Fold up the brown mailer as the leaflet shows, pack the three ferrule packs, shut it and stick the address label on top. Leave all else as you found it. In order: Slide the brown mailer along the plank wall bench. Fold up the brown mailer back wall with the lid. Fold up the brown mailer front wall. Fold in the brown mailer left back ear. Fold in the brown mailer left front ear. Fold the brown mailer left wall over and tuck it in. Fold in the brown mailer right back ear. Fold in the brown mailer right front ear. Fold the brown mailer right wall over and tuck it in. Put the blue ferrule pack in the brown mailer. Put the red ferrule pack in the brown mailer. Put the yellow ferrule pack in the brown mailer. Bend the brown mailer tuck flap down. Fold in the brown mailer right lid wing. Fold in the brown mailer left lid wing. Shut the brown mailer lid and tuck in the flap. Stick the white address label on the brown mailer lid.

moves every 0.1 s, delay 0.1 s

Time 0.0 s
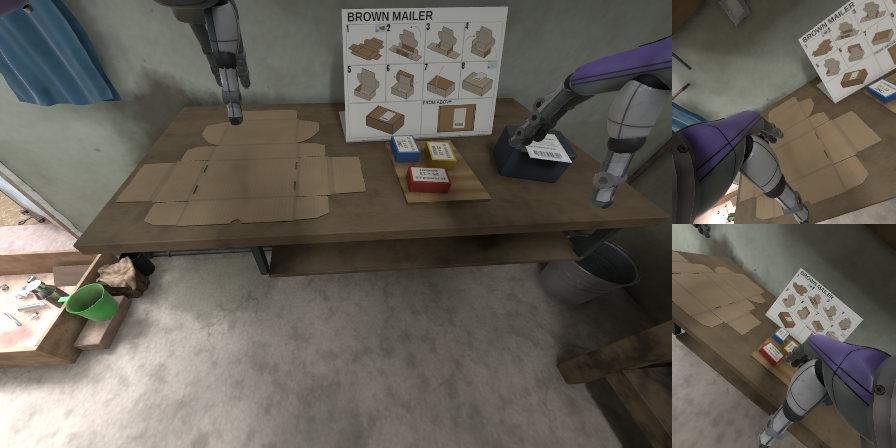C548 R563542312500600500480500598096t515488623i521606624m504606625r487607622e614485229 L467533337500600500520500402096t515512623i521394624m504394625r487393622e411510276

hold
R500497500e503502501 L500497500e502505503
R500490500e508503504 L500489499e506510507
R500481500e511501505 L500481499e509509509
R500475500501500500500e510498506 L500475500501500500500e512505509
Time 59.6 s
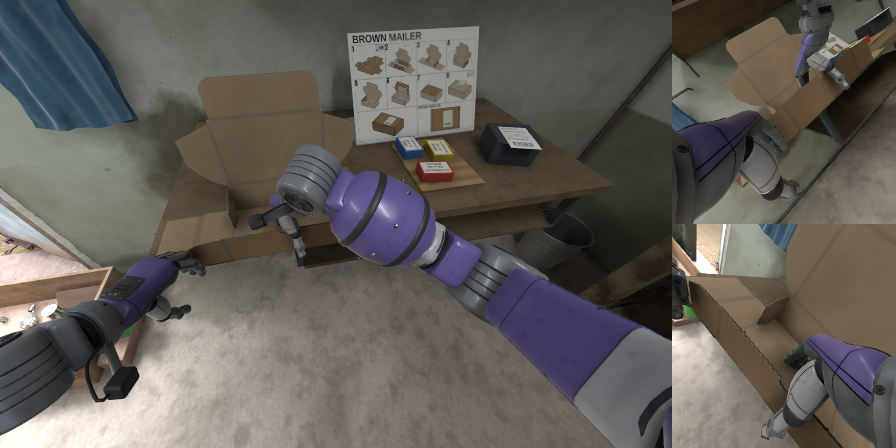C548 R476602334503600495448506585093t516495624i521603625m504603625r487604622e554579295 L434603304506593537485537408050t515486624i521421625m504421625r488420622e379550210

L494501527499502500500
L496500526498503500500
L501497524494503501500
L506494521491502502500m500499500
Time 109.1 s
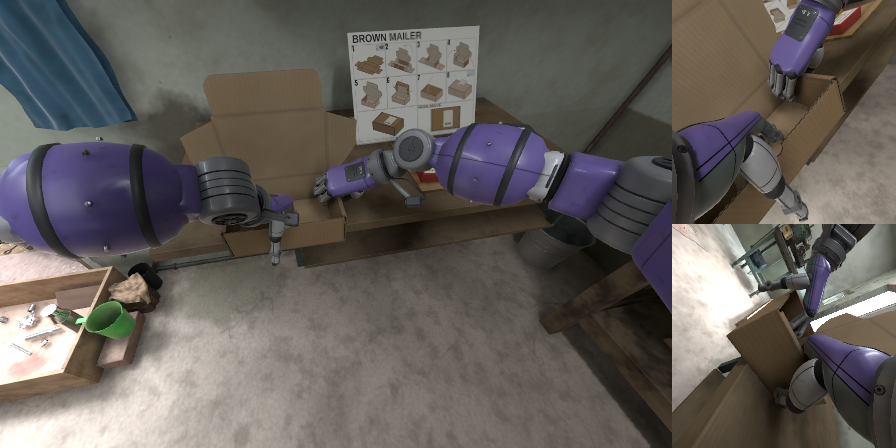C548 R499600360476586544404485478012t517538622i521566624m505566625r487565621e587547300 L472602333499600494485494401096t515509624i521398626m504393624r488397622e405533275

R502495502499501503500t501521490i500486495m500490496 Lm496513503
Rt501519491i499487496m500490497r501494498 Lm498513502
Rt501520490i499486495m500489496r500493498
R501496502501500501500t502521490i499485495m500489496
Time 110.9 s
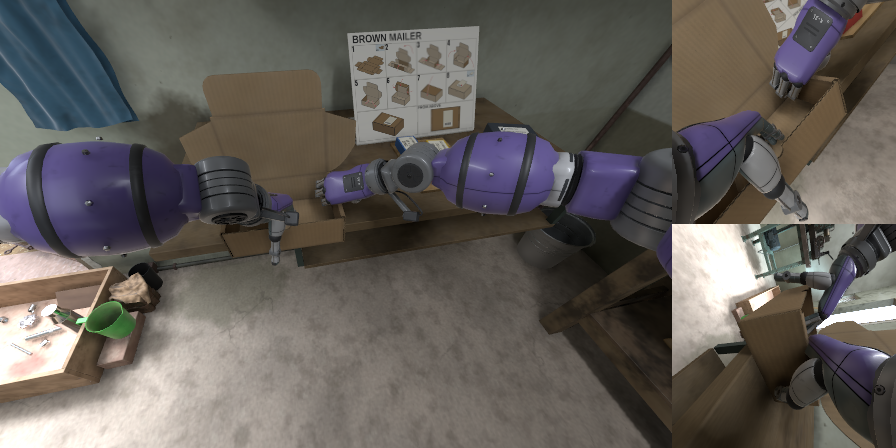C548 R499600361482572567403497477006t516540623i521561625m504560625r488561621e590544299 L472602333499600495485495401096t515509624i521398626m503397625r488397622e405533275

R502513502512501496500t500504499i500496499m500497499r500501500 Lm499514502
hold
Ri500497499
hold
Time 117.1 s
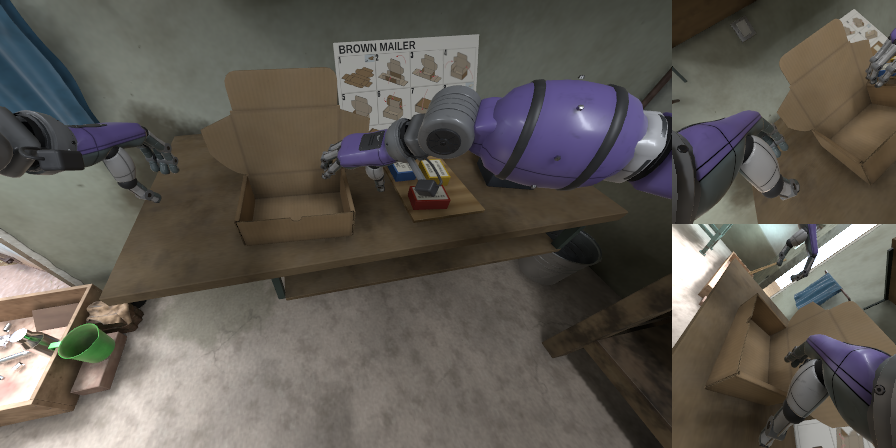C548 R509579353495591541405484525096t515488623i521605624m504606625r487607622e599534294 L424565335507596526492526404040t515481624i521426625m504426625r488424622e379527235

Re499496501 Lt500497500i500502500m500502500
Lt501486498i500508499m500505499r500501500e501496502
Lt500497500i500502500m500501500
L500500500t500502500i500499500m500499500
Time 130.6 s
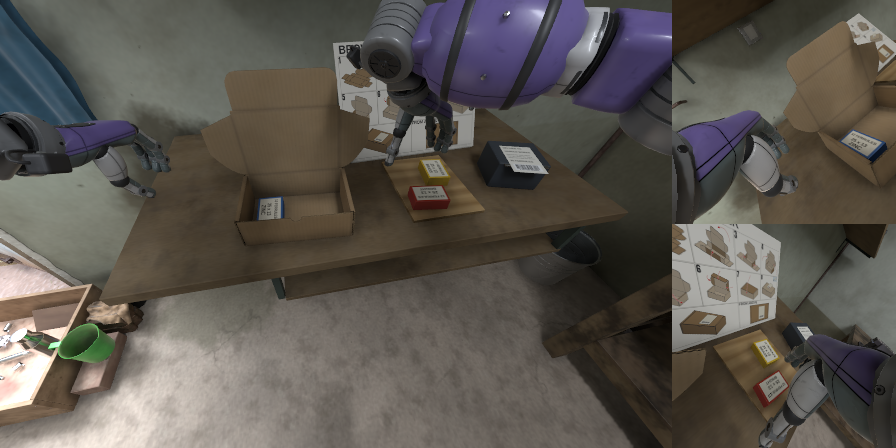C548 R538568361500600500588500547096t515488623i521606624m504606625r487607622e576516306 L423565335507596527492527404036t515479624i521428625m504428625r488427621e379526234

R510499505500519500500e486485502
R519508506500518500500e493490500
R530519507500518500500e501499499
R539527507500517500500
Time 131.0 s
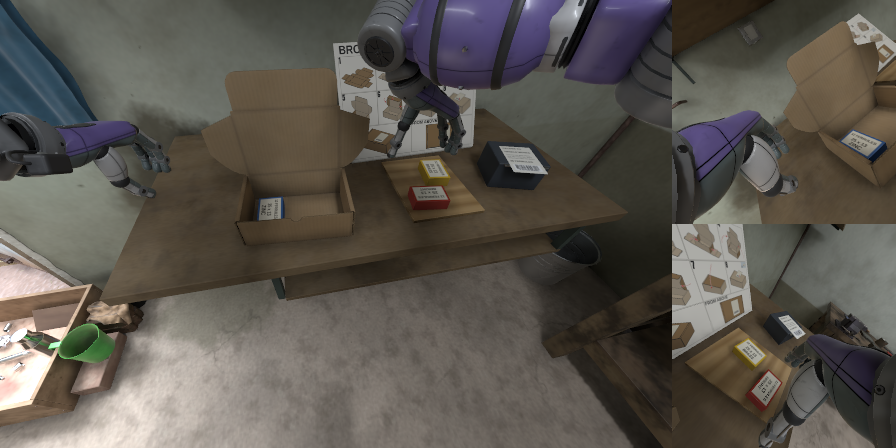C548 R542568363500600500597500525096t515488623i521606624m504606625r487607622e572512306 L423565335507596527492527404036t515479624i521428625m504428625r488427621e379526234

R533525505500513500500
R517513502
hold
R499500500500500499500
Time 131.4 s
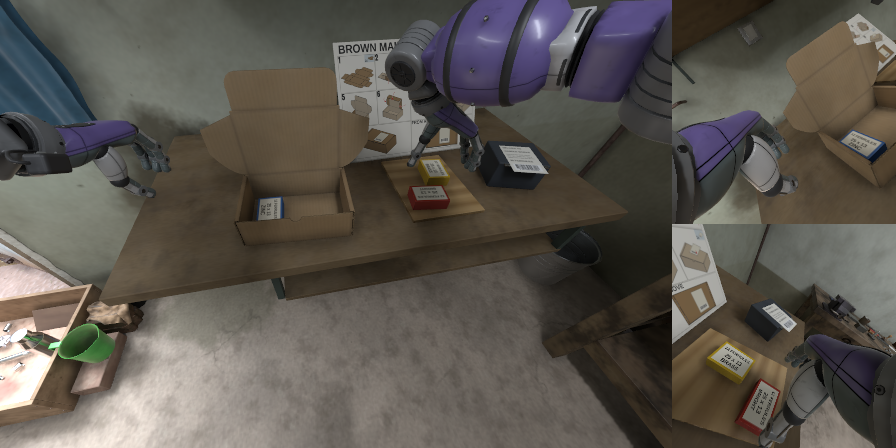C548 R555577366499600500600501506096t515488623i521606624m504606625r487607622e575516306 L423565335507596527492527404036t515479624i521428625m504428625r488427621e378526234

hold
R500500500
hold
hold
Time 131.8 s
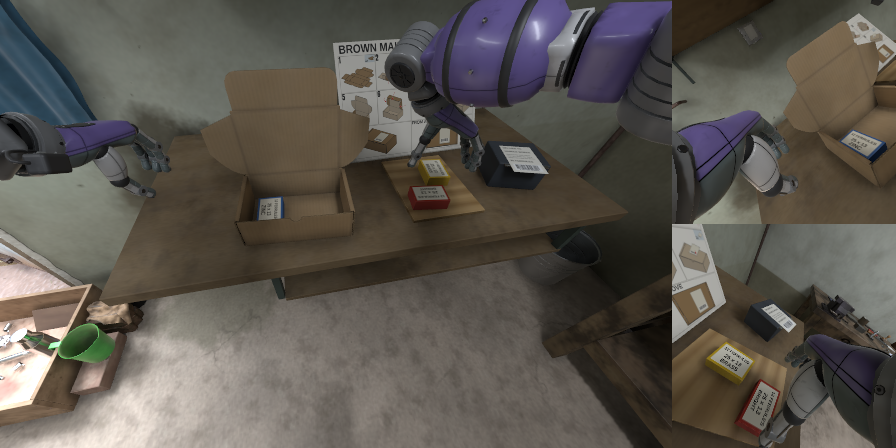C548 R555577366500600500600500506096t515488623i521606624m504606625r487607622e575516306 L423565335507596527492527404036t515479624i521428625m504428625r488427621e379526234

hold
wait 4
R500522500
R501542499500501500500
R501545499e497521504
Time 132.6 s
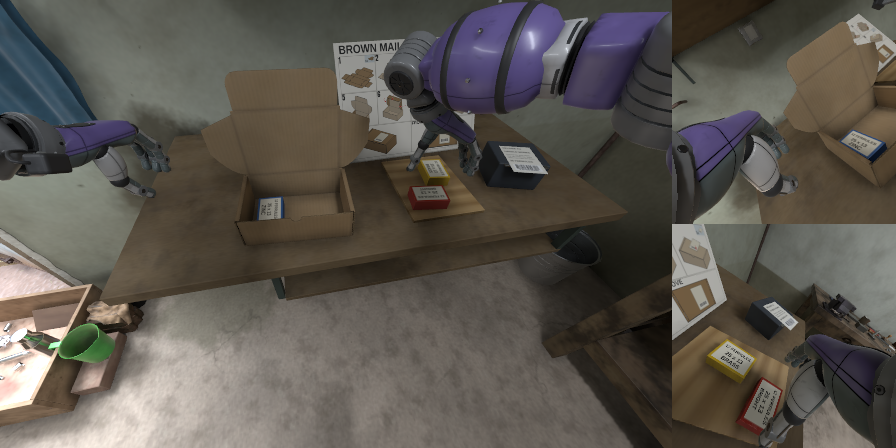C548 R555583366500600500600500506096t515488623i521606624m504606625r487607622e575517307 L423565335507596527492527404036t515479624i521428625m504428625r488427621e379526234

R500533500e497514502
R500527499e496510502
R500522499e498511501
R500515500e498507501
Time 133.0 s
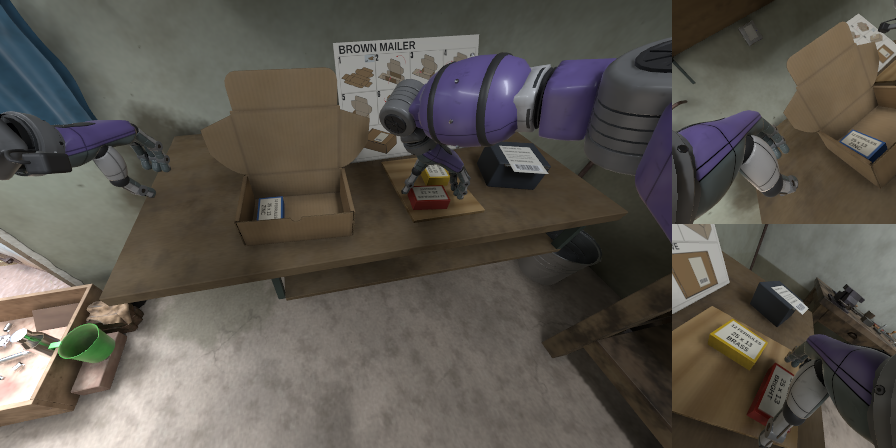C548 R555597365500600500600500505096t515488623i521606624m504606625r487607622e573525308 L423565335507596527492527404036t515479624i521428625m504428625r488427621e379526234

hold
hold
Rt500508502i500494501m500497500r500497500
Rt500514502i500488501m500492500r500491500
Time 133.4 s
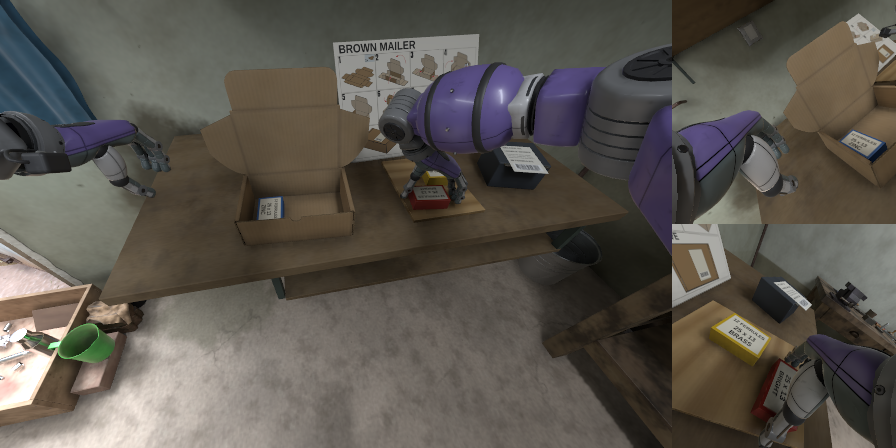C548 R555599365500600500600500505096t515488623i521606624m504606625r487607622e573526308 L423565335507596527492527404036t515479624i521428625m504428625r488427621e379526234

Rt500516501i500485501m500488500r500488500
Rt500512500i500488500m500488500r500488500
Rt500497500i500501500m500488500r500488500
Rt500503500i500499500m500501500r500494500
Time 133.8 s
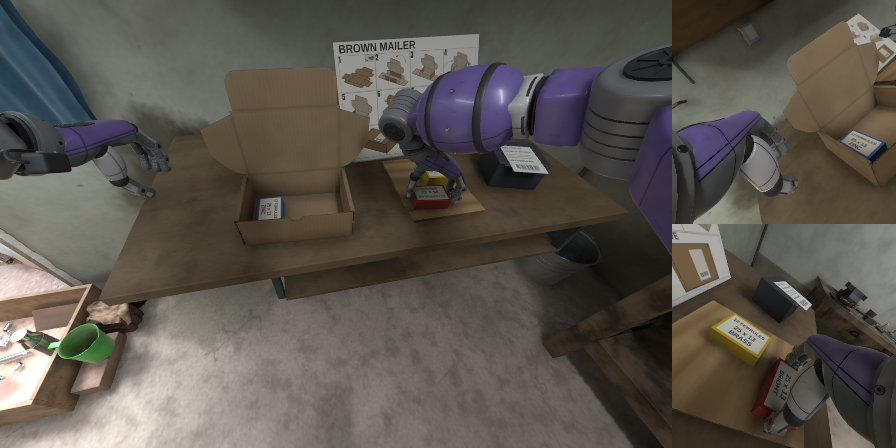C548 R555599365500600500600500505079t515500624i521593625m504594625r487594622e573526308 L423565335507596527492527404036t515479624i521428625m504428625r488427621e379526234

Rt500514501i500495501m500501500r501500500
Rt500526500i500489501m500501500r501500500
Rt500526500i500486501m500494500r500496500
hold
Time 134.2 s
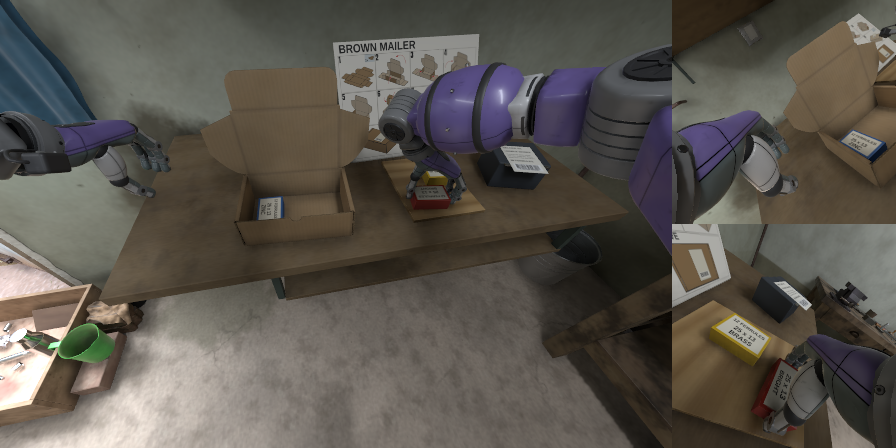C548 R555599365500600500600500505077t516502625i521594625m504595625r488594621e573526308 L423565335507596527492527404036t515479624i521428625m504428625r488427621e379526234

Rt501523499i499485500
Rr501494500
hold
R500496500
R499477500
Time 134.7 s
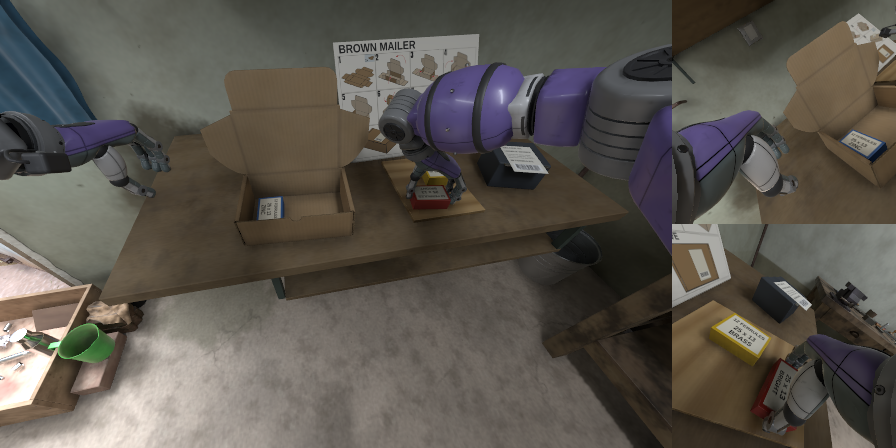C548 R555599365500600500600500505077t516501624i521593625m504593625r487593621e573526308 L423565335507596527492527404036t515479624i521428625m504428625r488427621e379526234

R496457499500499500500
R485449497500494500500
R474456496500488500500
R472466496500485500500e495478498
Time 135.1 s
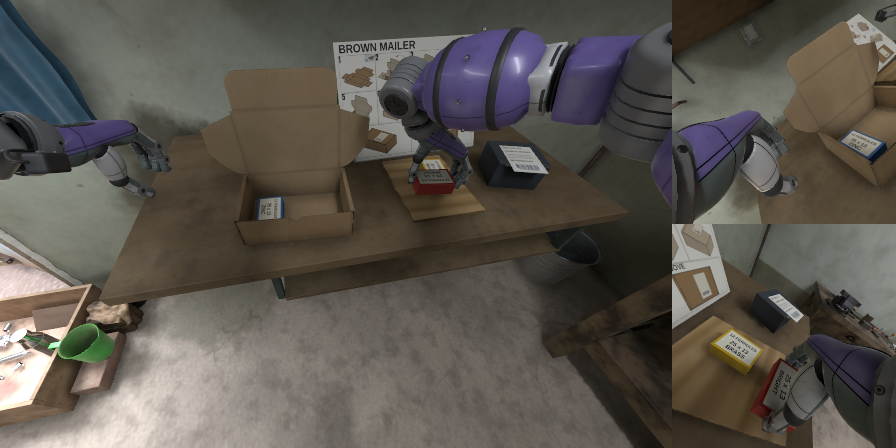C548 R552585365500600500600500509077t516501624i521593625m504593625r487592621e574519307 L423565335507596527492527404036t515479624i521428625m504428625r488427621e378526234

R478476495500483500500
R485487495499482500500
R490494495499481500500t499524500
R493498496500481500500
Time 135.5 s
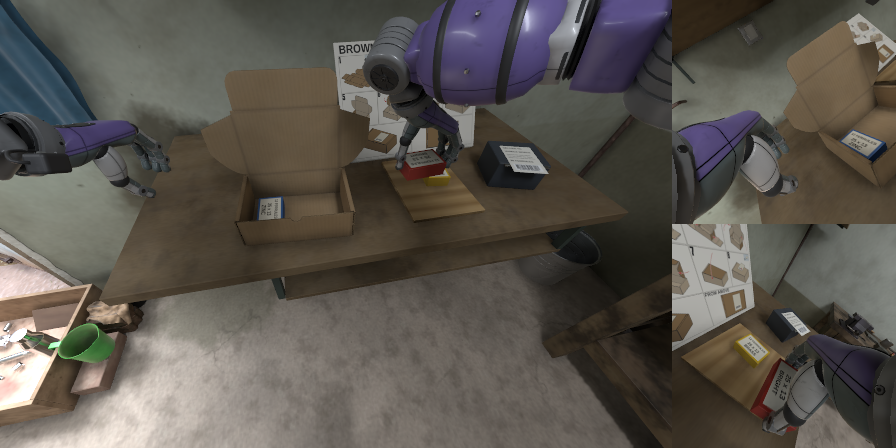C548 R542574362501600500593500536077t516501624i521593625m504593625r487592621e575512305 L423565335507596527492527404036t515479624i521428625m504428625r488427621e379526234

R493498495500482501500
R492499495500482501500
R492499495500481500500
R493498496500481500500e510495494
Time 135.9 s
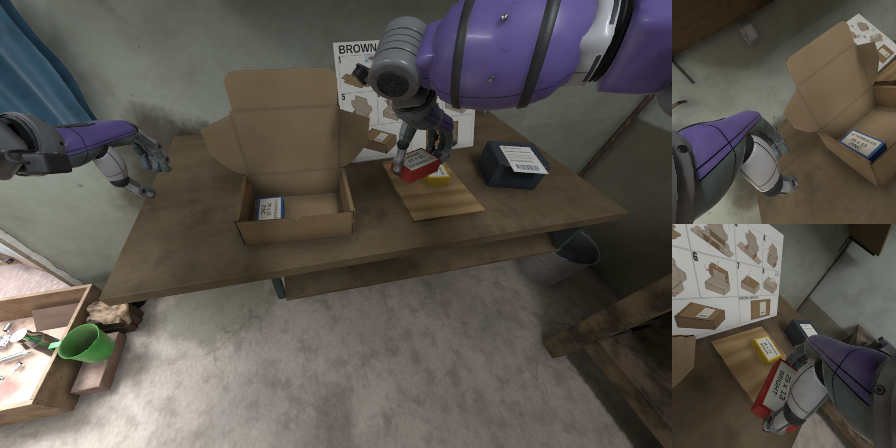C548 R539574361500600500582500557077t516501625i521592625m504593625r487592621e579512303 L423565335507596527492527404036t515479624i521428625m504428625r488427621e379526234

R493498496500481500500
R493498495500482500500
R492499495500481501500
R493498495500481501500
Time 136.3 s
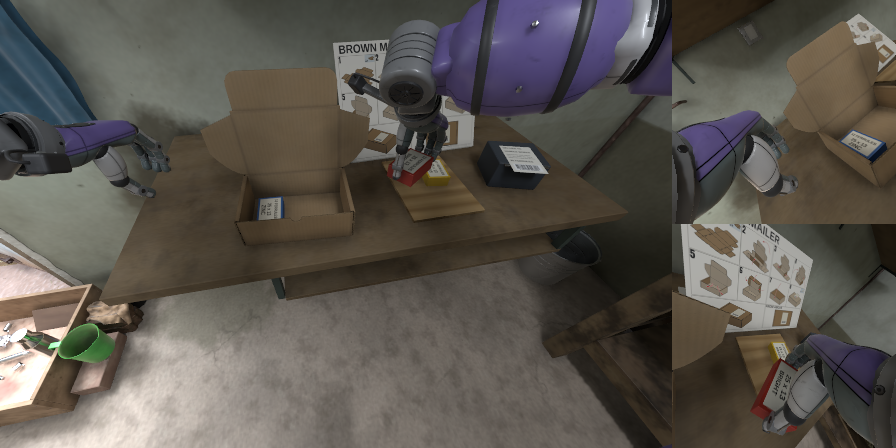C548 R536573359501600500563500578077t516501625i521592625m504593625r487592621e584510301 L423565335507596527492527404036t515479624i521428625m504428625r488427621e379526234

R493498495500481500500
R493498495500481500500
R490499496500481500500e507499495
R475499496500483500500e493496503
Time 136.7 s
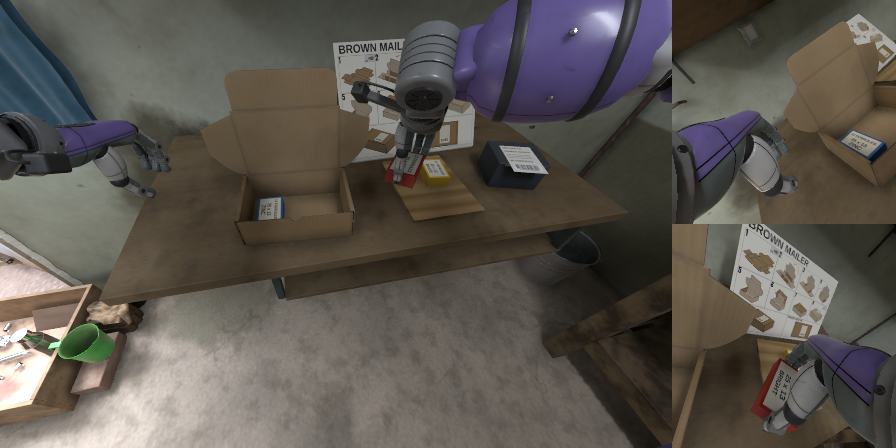C548 R533573357500600500539500592077t516501625i521592625m504593625r487592621e589511298 L423565335507596527492527404036t515479624i521428625m504428625r488427621e379526234

R459500496499486500500e479494511
R449500496499487500500
R446500496500487500500
R445500496500487501500
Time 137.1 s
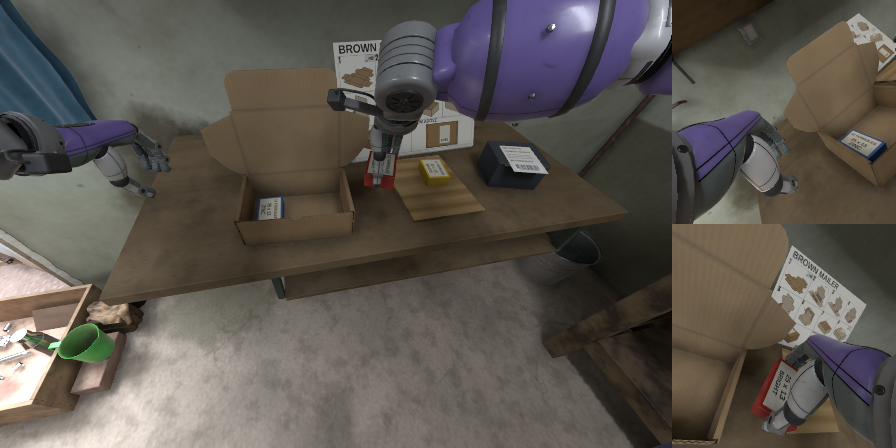C548 R518573355501600500516500599077t516501625i521592625m504593625r487592621e582509301 L423565335507596527492527404036t515479624i521428625m504428625r488427621e379526234

R446500496500488501500e463498513
R445500496500487501500e462497511
R445501497501487500500e460501510
R450510499501490500500t499524499i500486501r500494501e460507509
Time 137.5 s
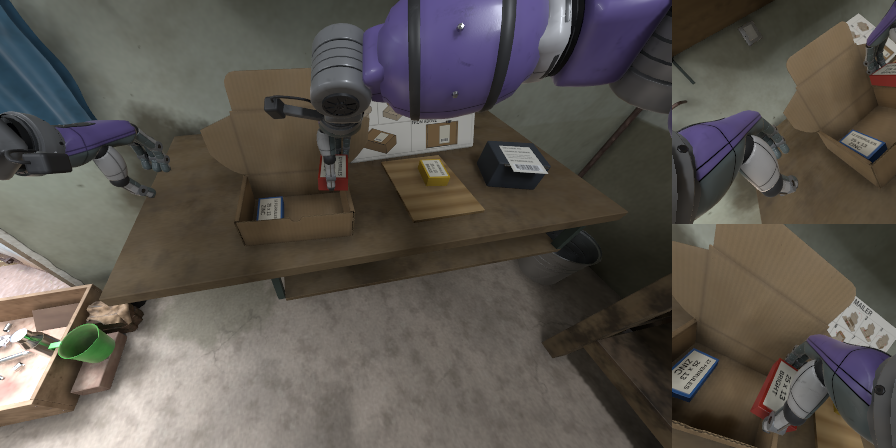C548 R494573353500600499497501600077t516501625i521592625m504593625r487592621e566509307 L423565335507596527492527404036t515479624i521428625m504428625r488427621e379526234

R455517501500494500500
R473513501500497501500
R491504501r500495500
hold
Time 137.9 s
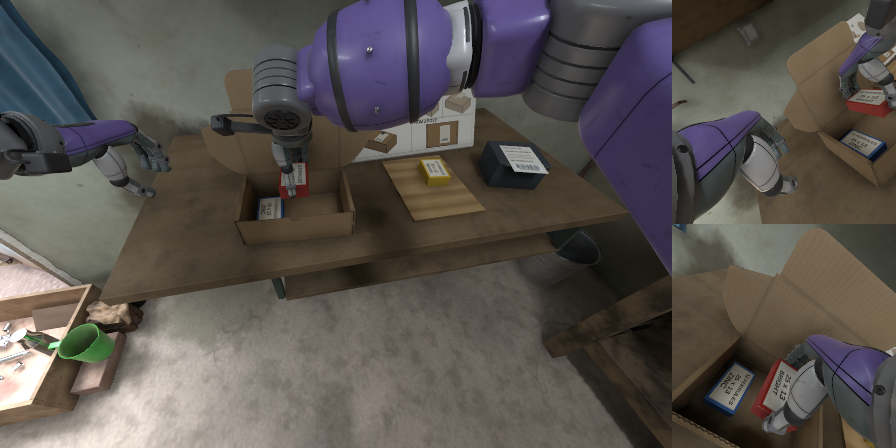C548 R477578353501600499487501599077t516501625i521592626m504593626r487592622e552513310 L423565335507596527492527404036t515479624i521428625m504428625r488427621e379526234

hold
R500500500
hold
R500511500
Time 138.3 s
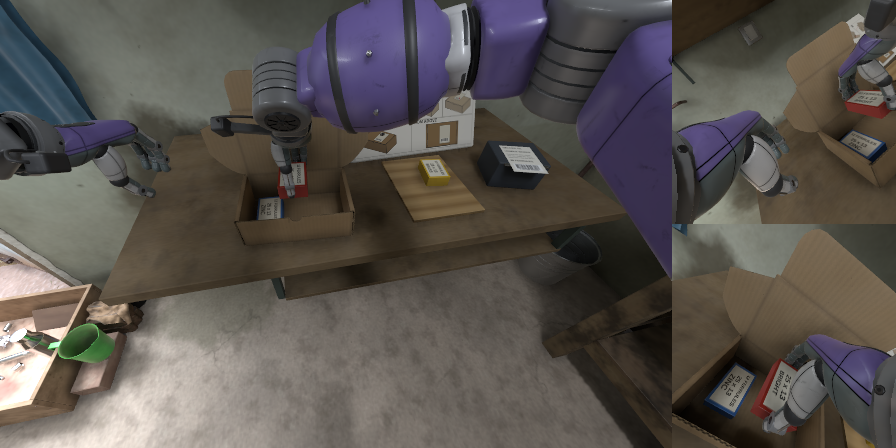C548 R477578353500600500487500599077t516501625i521592626m504593626r487592622e552513310 L423565335507596527492527404036t515479624i521428625m504428625r488427621e379526234

R500530500
R500544500e494523504
R500546500e495523503
R500538500e495519502
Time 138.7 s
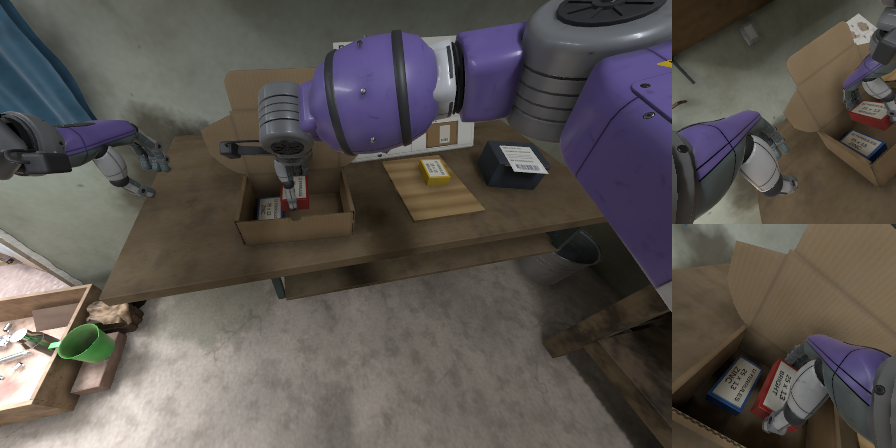C548 R476589353500600500487500599077t516501625i521592626m504593626r487592622e551519311 L423565335507596527492527404036t515479624i521428625m504428625r488427621e379526234

R501527500
R500513500
R500506499
hold
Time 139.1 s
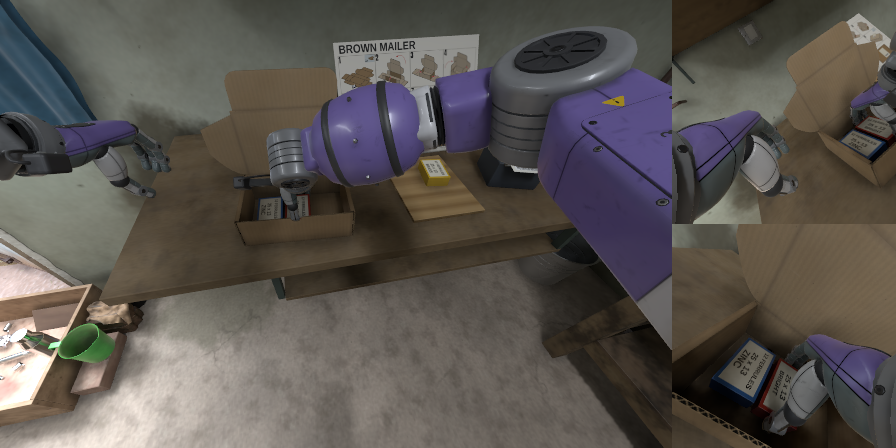C548 R477601353500600500487500599077t516501625i521592626m504593626r487592622e549525312 L423565335507596527492527404036t515479624i521428625m504428625r488427621e379526234

hold
Rt499518500i500490501m501496500r500496500
Rt500506500i500497500m500499500r500499500
Rt500499500i500501500m500501500r500501500
Rt500499500i500501500m500501500r500501500
Rt500498500i500502500m500502500r500502500
Rt500498500i500502500m500503500r500502500
Rt500495500i500505500m500506500r500507500
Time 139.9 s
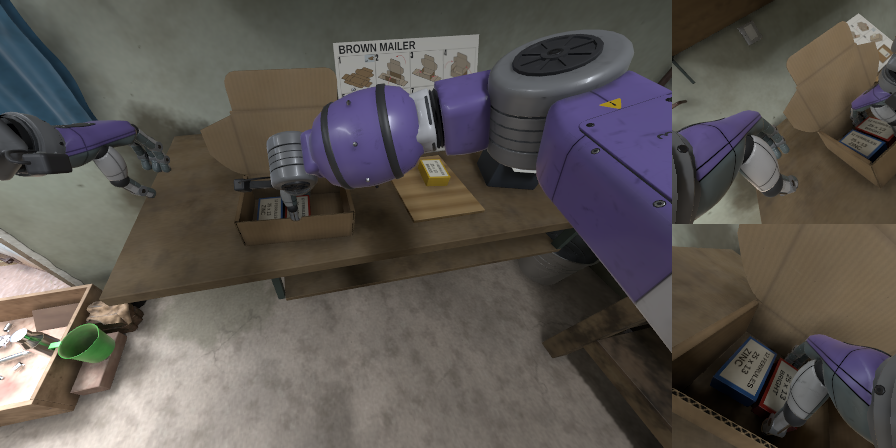C548 R477601353500600500487500599082t516498624i521595625m504595625r487595622e549526312 L423565335507596527492527404036t515479624i521428625m504428625r488427621e379526234

Rt500493500i500504501m500507500r500508500
Ri500505500r501507500
Rr501503500
R500496501
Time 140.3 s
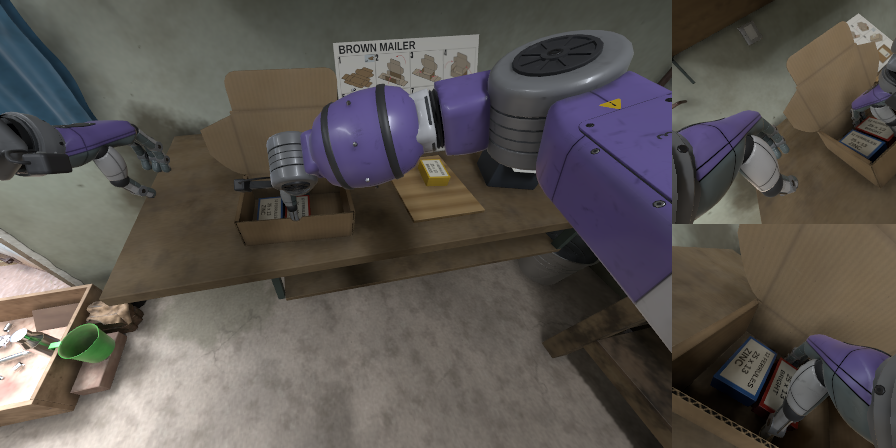C548 R477601353500600500487500599096t515491624i521602626m504602626r487603622e549526312 L423565335507596527492527404036t515479624i521428625m504428625r488427621e379526234

R500477501i500501500
R501457500t500498499i500503499m500503500r500503500e508473497
R504448499t500497499i500504499m500504500
R510449498
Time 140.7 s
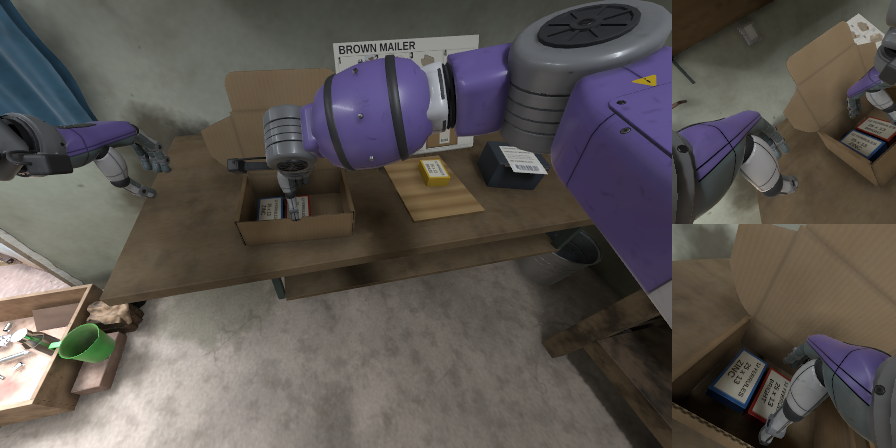C548 R477590353499600500487500599096t516490624i521603625m504604626r488605622e551521312 L423566335507596527492527404036t515479624i521428625m504428625r488427621e379526234

R525461496r500501500
R540470496e539481490
R549484499e546490488
R554494503e549498486
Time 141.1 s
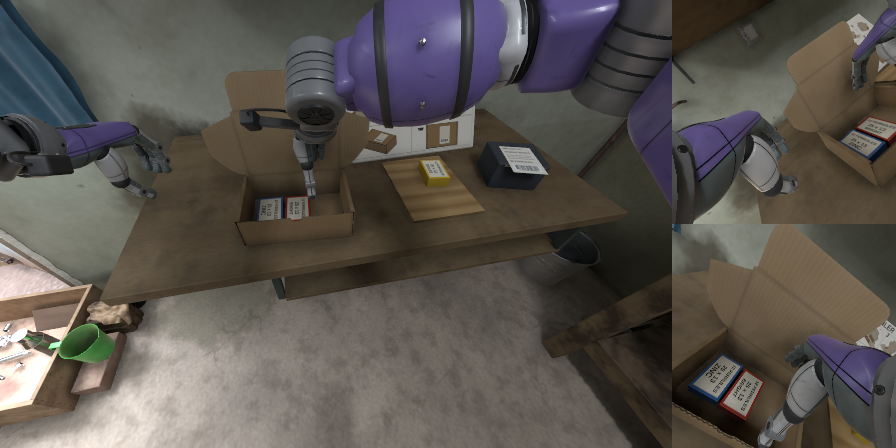C548 R489574352500600500487500599096t515488623i521606624m504606626r487607622e562510308 L423565335507596527492527404036t515479624i521428625m504428625r488427621e379526234

R555499506e546501484
R556500506499501499500
R555499505
R555499506500501500500
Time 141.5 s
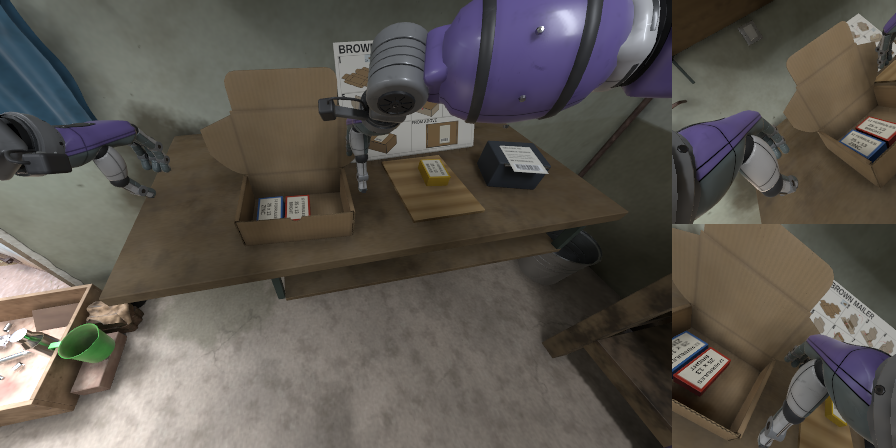C548 R513573354500600500488500599096t515488623i521606624m504606626r487607622e583510302 L423565335507596527492527404036t515479624i521428625m504428625r488427621e379526234

R552498511500501500500e534506478
R548496518e524502482
R540493530500502499500
R534490540
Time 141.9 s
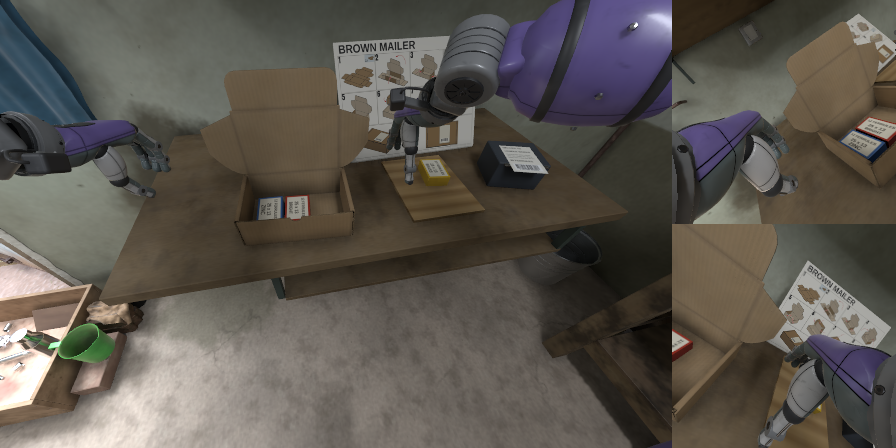C548 R534572360500600500489500599096t515488623i521606624m504606626r487607622e597513293 L423565335507596527492527404036t515479624i521428625m504428625r488427621e378526234

R530488545500502500500
R530490544500502500500
R533499538
R535511531501502500500e496506504
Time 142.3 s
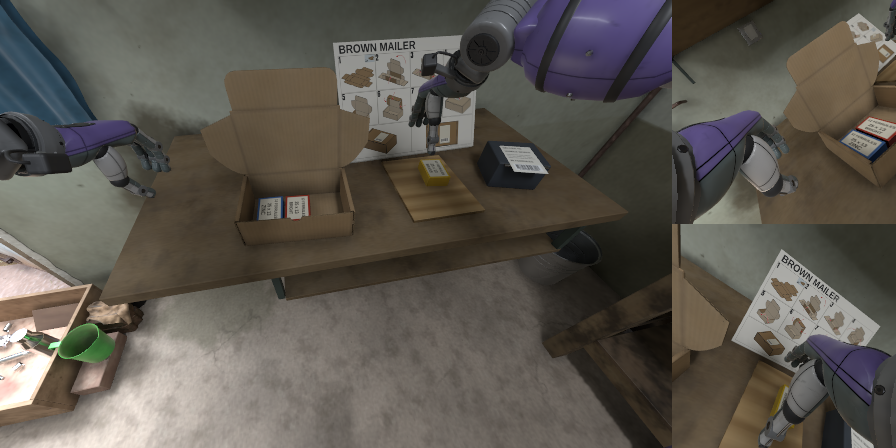C548 R547567379500600499491501600096t515488623i521606624m504606626r487607622e596514294 L423565335507596527492527404036t515479624i521428625m504428625r488427621e379526234

R538523524
R537527518
R524519509
hold
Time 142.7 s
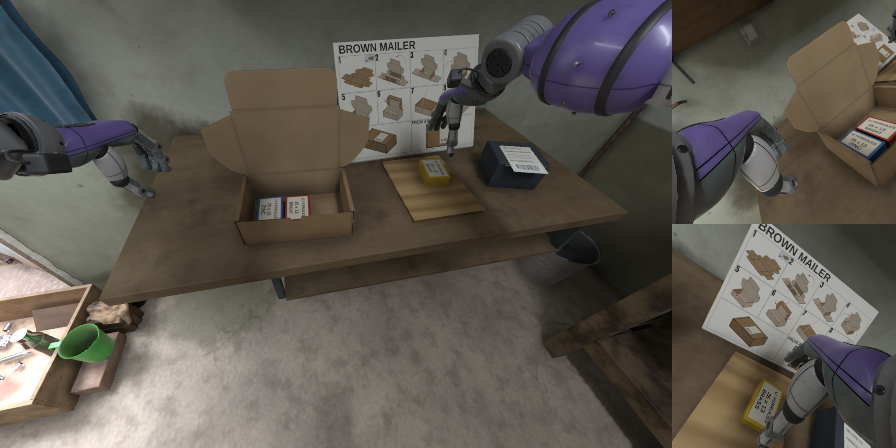C548 R562576388500600500493500600096t515488623i521606624m504606626r487607622e595519296 L423565335507596527492527404036t515479624i521428625m504428625r488427621e378526234

hold
R499500500
hold
hold
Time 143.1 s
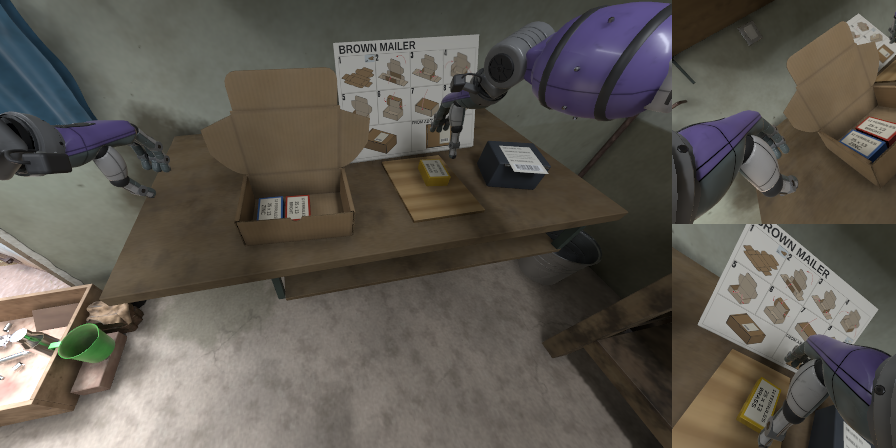C548 R563577388500600500493500600096t515488623i521606624m504606626r487607622e595520296 L423565335507596527492527404036t515479624i521428625m504428625r488427621e379526234

R500500500
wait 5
R500521501500501500500
R500541503
R500546502
